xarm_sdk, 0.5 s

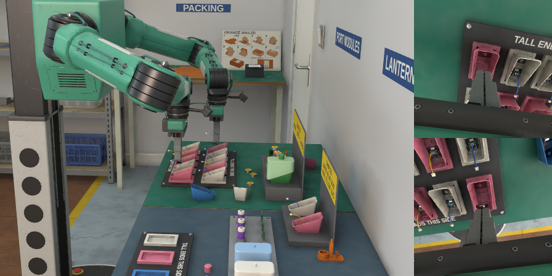R 366 -155 886, 0 1 -100, 1 -100 -1, 1. L 468 119 869, -1 0 -100, 2 -100 0, 0. Base. Camera 560 -1728 1382, -6 96 -27, 100 7 1
right.set_servo_cartesian([366.1, -154.7, 886.1, -179.4, 0.2, 0.5])
right.set_gripper_position(4)
left.set_servo_cartesian([468.1, 119.3, 868.8, 179.9, 0.4, 1.0])
left.set_gripper_position(3)
base.move(0.0, 0.0, 0.0)

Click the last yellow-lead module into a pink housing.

right.set_servo_cartesian([365.5, -155.0, 839.8, -179.4, 0.3, -0.5])
right.set_gripper_position(0)
left.set_servo_cartesian([468.0, 119.7, 841.2, 179.9, 0.4, 0.9])
left.set_gripper_position(0)
